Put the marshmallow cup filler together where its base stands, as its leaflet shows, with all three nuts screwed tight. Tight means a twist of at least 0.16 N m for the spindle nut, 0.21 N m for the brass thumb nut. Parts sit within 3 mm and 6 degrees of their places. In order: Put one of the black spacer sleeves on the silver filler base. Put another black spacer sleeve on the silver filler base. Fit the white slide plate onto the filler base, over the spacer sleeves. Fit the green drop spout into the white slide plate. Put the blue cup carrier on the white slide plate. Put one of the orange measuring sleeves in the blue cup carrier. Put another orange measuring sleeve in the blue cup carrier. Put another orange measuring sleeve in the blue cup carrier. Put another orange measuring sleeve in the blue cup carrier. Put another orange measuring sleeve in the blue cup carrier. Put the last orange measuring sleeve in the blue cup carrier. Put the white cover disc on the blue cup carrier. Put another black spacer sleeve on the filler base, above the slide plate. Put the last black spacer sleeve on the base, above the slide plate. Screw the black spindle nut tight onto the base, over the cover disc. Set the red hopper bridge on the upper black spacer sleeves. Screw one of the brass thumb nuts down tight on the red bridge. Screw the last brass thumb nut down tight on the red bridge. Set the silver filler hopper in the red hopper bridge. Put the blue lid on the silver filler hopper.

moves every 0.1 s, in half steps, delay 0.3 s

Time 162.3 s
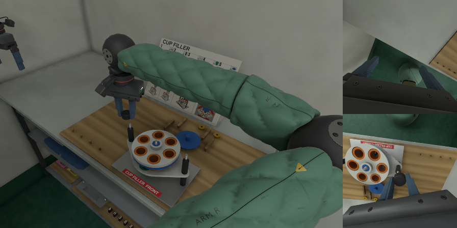C538 R468612388500600500404500527031e561557298 L343603451500600500594500466110e237565383

R549544466500478500500
R527542481
R510532492
R501516497
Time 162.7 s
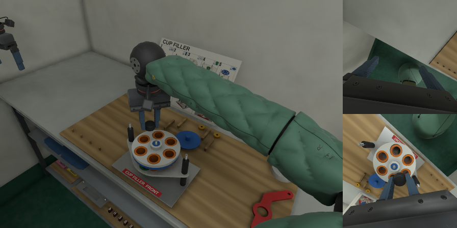C538 R488613374500600500405500470031e570565278 L343603451500600500594500466110e237566383

hold
hold
hold
hold
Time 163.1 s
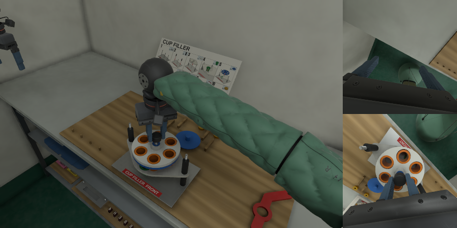C538 R492620372500600499406500467031e572569274 L343604451500600500594500466110e237565383

R499498498
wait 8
R499498498
R500502500
R500504500502498499500
R501506497
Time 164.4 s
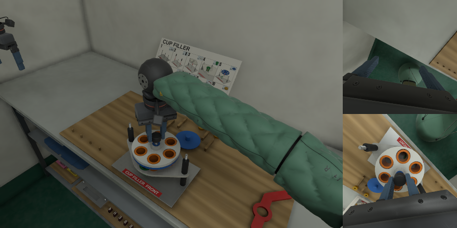C538 R492620372500600500406500467031e572569274 L343603451500600500594500466110e237565383

R501504497
R499506498
R499504498
hold
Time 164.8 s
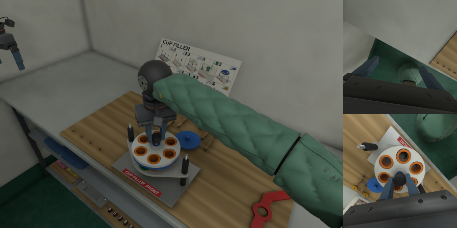C538 R492622372501600500406501466031e572570274 L343603451500600500594500466110e237565383

hold
R499500498500526500500
R499500498500556500500e498494507
R499500498500582500500
R499500498500600500500e498494507
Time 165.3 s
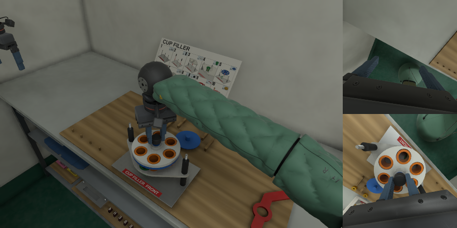C538 R492622372500600500406500466031e572570274 L343603451500600500594500466110e237565383

R499500498500608500500
R499500498500608500500e497490508
R499500498502610499500
R499500498502608499500
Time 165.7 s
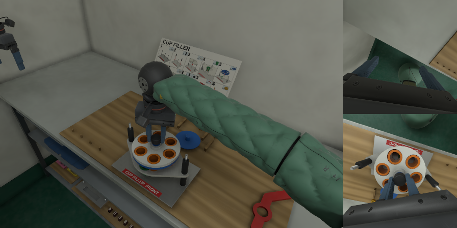C538 R492622372500600500402500522031e572569274 L343603451500600500594500466110e237565383

R499500498500608500500e496492510
R497500499500608500500
R497500499500608500500e497488508
R498500501500610500500
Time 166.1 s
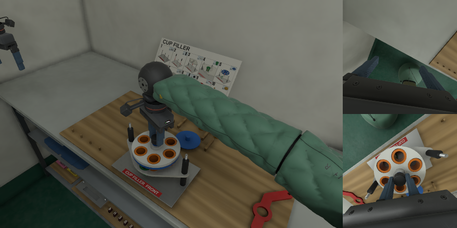C538 R492622372501600500450500586031e572567274 L343603451500600500594500466110e237565383

R498500501500608500500
R498500501500608500500e498492507
R498500501502608499500
R498500501502608499500e497490508
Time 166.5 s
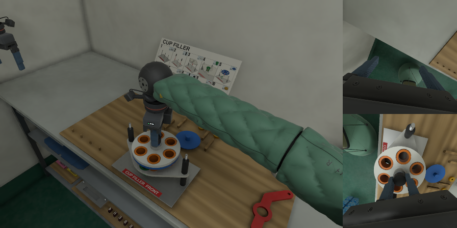C538 R492622372500600499528501596031e571564274 L343603451500600500594500466110e237565384

R498500501502608499500
R498500501502610499500e495488509
R498500501502610499500
R499500503502608499500e497490508
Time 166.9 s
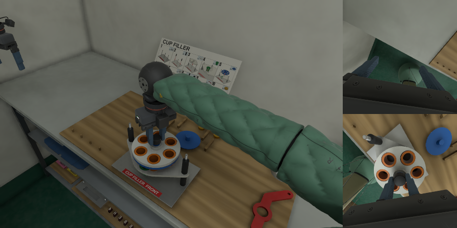C538 R492622372500600499589500545031e571562273 L343603451500600500594500466110e237565384

R499500503502608499500
R501500502502608499500e495488509
R501500502500608500500
R501500502500608500500e494486511
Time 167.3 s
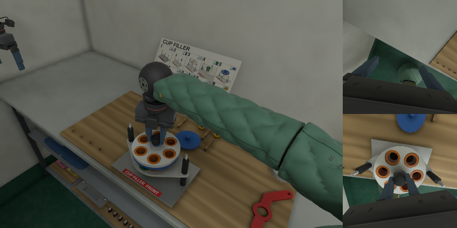C538 R492623372500600499594500465031e570560273 L343603451500600500594500466110e237565384

R501500502502608499500
R500500500502610499500
R500500500500606500500e492486512
R500500500500592500500
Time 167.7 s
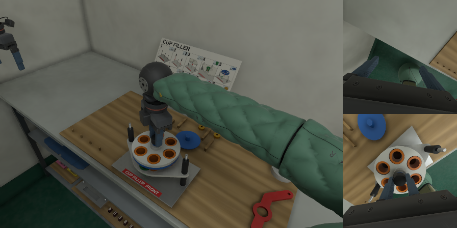C538 R492623372499600500539500408031e570557273 L343603451500600500594500466110e237565384

R500500500500572500510
R500500500500544500508
R500500500502512499500
R500500500500478500500
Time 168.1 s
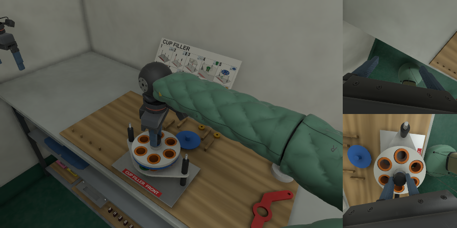C538 R492623372500600500464500407031e569555272 L343604451500600500594500466110e237566384

R501496497500450500500e499502509
R500496496500424500500
R500496496500406500500
R501498497500396500500e501514513
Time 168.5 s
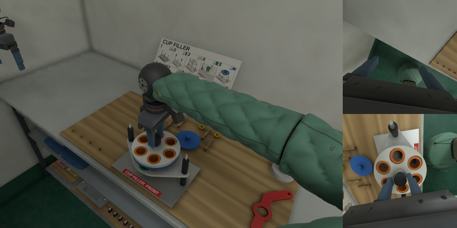C538 R492623372500600500453500412039e569555273 L343604451500600500594500466110e237566383

R502498499500394500500
R499498498500394500500e501512513
R499498498500394500500
R499498498503392501500e501512508
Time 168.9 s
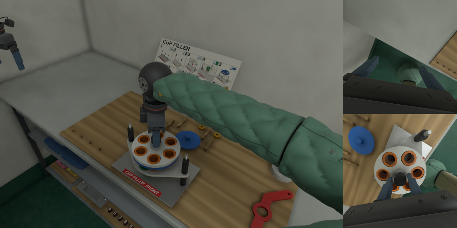C538 R492623372500600500518500402039e570557273 L343603451500600500594500466110e237565383

R500500496501392502500
R500496496500394500500
R501496497500394500500e499510513
R499498498500392500500
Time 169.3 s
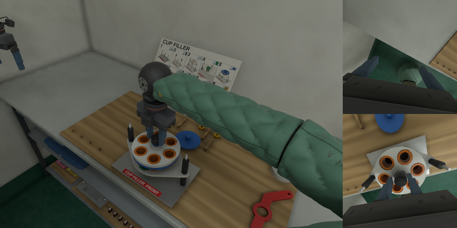C538 R492623372500600500584500445039e570559273 L343604451500600500594500466110e237565383

R499498498500396500500e502512510
R501500497500396500500
R501498497500392500500e500510511
R501498497501394502500
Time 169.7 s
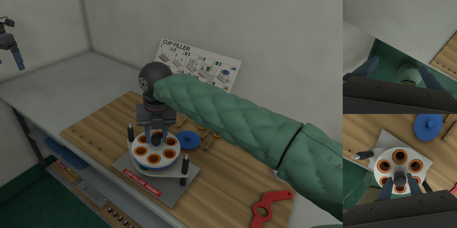C538 R492623372500600499599500514039e571562273 L343603451500600500594500466110e237565383

R499496498501394502500e501512508
R501498497500394500500
R501498497500392500500e498506512
R501500497500392500500
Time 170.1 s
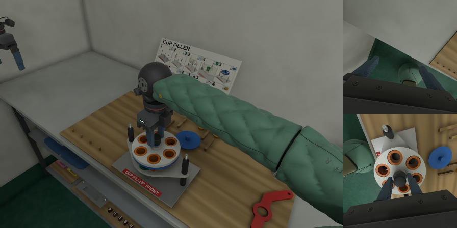C538 R492623372500600499559500581039e571564274 L343603451500600500594500466110e237565383

R499496498500394500500
R499498498500392500500e499512513
R502498499500394500500
R501498497500394500500e501512508
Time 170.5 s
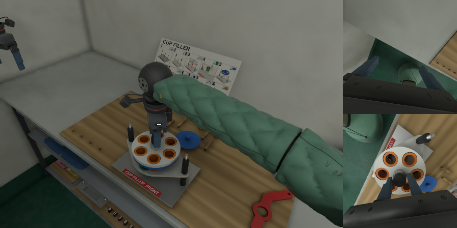C538 R492623372500600500483500599039e571566274 L343603451500600500594500466110e237565383

R499498498500394500500
R499496498500394500500e501508508
R501498497500396500500
R501498497500402500500e499508509
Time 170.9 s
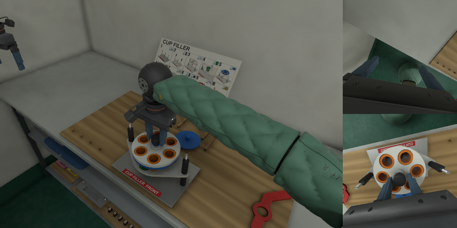C538 R492623372500600500417501556039e572569274 L343603451500600500594500466110e237565383

R499498498500416500500
R499496498500444500484
hold
hold
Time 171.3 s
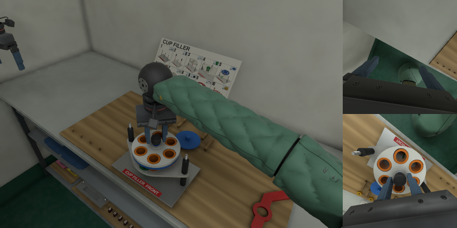C538 R492623372500600500404500471039e572570274 L343604451500600500594500466110e237565383

hold
hold
hold
R501498497500528500500
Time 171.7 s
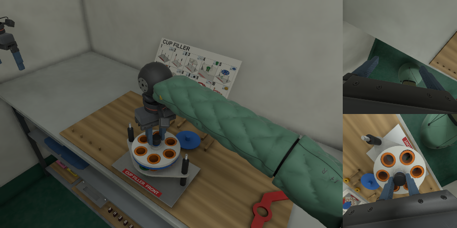C538 R492623372500600500414500448031e572571275 L343603451500600500594500466110e237565383

R501498497500558500500e496494510
R501498497500582500500
R501498497500598500500e497492508
R499498498500604500500
R499498498500606500500e498492507
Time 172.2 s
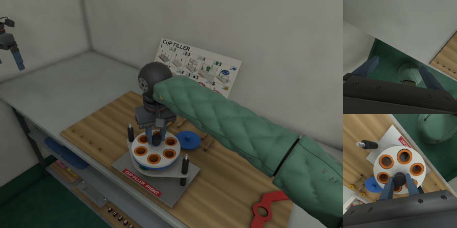C538 R492623372500600500405500468031e572570275 L343604451500600500594500466110e237565383

R499498498500606500500
R499498496500606500500e497490508
R499498496502604499500
R497498499500608500500e497490508
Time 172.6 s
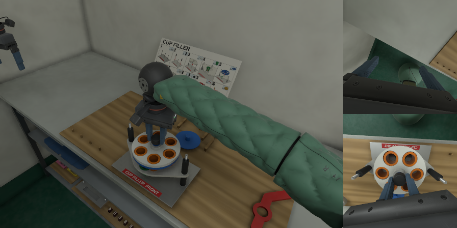C538 R492623372500600500410500543031e572568274 L343603451500600500594500466110e237565383

R497498499500608500500
R497498499500608500500
R497498499500606500500e496490510
R497498499500606500500
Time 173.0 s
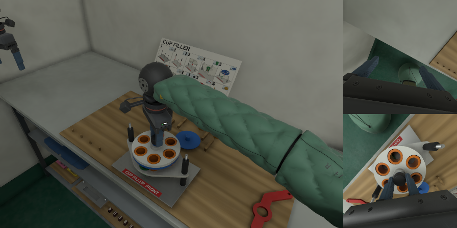C538 R492623372500600500458500591031e571566274 L343603451500600500594500466110e237565383

R496498501502608499500
R496498501500608500500e496488510
R496498501500606500500
R498498501502606499500
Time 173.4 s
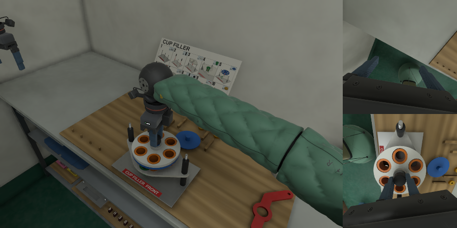C538 R492623372500600499546501589031e571564273 L343603451500600500594500466110e237565383

R499498503502608499500e497490508
R499498503502606499500
R499498503502606499500e495488509
R499498503502606499500
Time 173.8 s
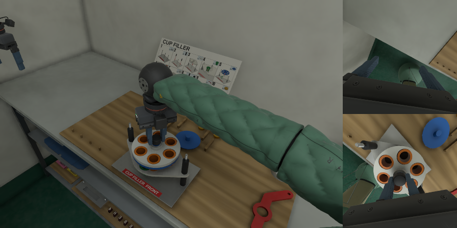C538 R492623372500600499593500537031e571563273 L343603451500600500594500466110e237565384

R499498503502606499500e495488509
R501498502502604499500
R501498502501606497500
R501498502501608497500e496486510
